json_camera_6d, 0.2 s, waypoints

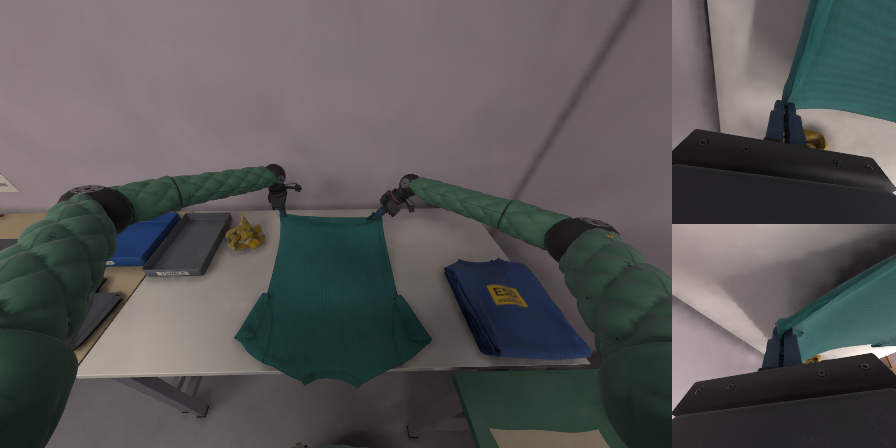R 179 -33 1009, -56 58 59, -2 70 -71, 3. L -241 -48 1024, 0 67 74, 0 74 -67, 4. Base. Head 0 40. Camera 736, 0 -76 -65
{"right": {"position": [0.179, -0.033, 1.009], "rotation": [0.830, 0.405, 0.383, -0.017, 0.705, -0.709], "gripper": 0.003}, "left": {"position": [-0.241, -0.048, 1.024], "rotation": [1.000, 0.000, 0.005, 0.003, 0.738, -0.674], "gripper": 0.004}, "base": [0.000, 0.000, 0.000], "head": [0.000, 0.701]}

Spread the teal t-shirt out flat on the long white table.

{"right": {"position": [0.178, -0.033, 1.009], "rotation": [0.831, 0.405, 0.381, -0.017, 0.704, -0.710], "gripper": 0.000}, "left": {"position": [-0.242, -0.048, 1.024], "rotation": [1.000, 0.000, 0.005, 0.003, 0.737, -0.675], "gripper": 0.000}, "base": [0.012, 0.000, 0.000], "head": [0.001, 0.699]}
